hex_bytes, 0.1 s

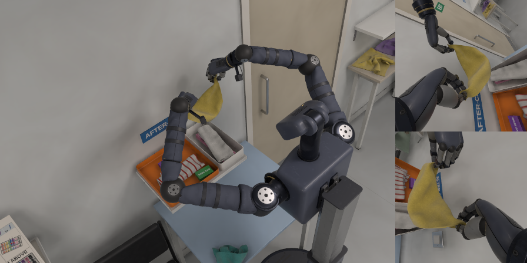R -50 1036 1338, -13 92 38, -99 -14 1, 0, tips 16 42 123, 21 57 125, 4 55 125, -13 52 121, -27 54 110. L -187 1063 1177, -35 87 36, -51 14 -85, 0, tips 18 -42 122, 21 -58 125, 5 -56 125, -12 -53 122, -27 -55 109. Base. Camera 1763, -9 71 70, 99 13 0

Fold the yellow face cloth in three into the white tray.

7F17F97BD827746792FFF80080080080080080080080080080080080080080080082A81284C82B7BB867FFF800800800800800800800800800800800800800800800800800800
